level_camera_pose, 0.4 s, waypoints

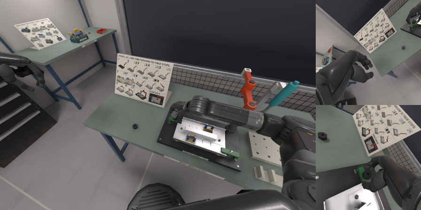R 104 532 400, -3 100 1, -41 -2 91, 43, tips 14 18 124, 24 76 125, 7 76 125, -10 42 59, -22 40 54. L -425 245 319, 0 100 0, -44 0 -90, 12, tips 15 -33 125, 24 -60 126, 6 -61 125, -10 -40 66, -22 -39 60. Base. Head -9 47. Camera 616, 0 73 68, 100 0 0
R526633350497600501459498591043t500500500i500500500m500500500r500500500l500500500 L394561330500600500456500410012t500500500i500500500m500500500r500500500l500500500 B500500500 E500500

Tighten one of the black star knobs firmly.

R525632352497600501459498591044t501499500i500501500m500501500r500499507l500500505 L394561330500600500456500410013t501501499l500500499 B500500501 E500499
